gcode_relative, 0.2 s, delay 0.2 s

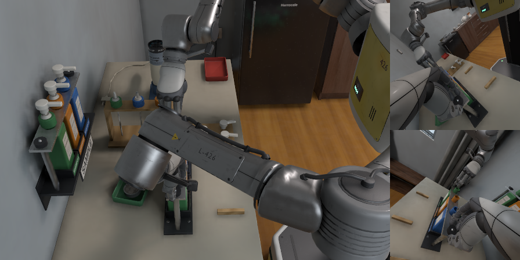R 622 -25 956, 1 4 -100, 24 97 4, 19, tips 16 32 134, 27 69 136, 6 66 135, -11 45 60. L 621 228 957, -1 -5 -100, 24 97 -5, 20, tips 15 -31 134, 26 -69 135, 6 -66 134, -11 -46 60. Base. Camera 576 807 1638, 0 -75 -66, -100 2 -2

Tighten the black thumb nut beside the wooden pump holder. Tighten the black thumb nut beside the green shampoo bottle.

T1 G91 G1 X-0.9 Y1.7 Z1.1 A0.5 B0.1 C17.4 S29.5
T1 M100 (thumb) -0.9 -3.6 0.8
T1 M100 (index) -0.9 2.4 0.1
T1 M100 (middle) 1.0 5.7 0.6
T1 M100 (ring) 0.0 -0.9 6.0
T2 G91 G1 X0.3 Y1.3 Z-0.3 A0.3 B-0.2 C17.3 S29.0
T2 M100 (thumb) -1.0 4.1 0.7
T2 M100 (index) 0.0 -1.6 0.0
T2 M100 (middle) 1.3 -7.7 0.8
T2 M100 (ring) 0.0 0.6 5.9
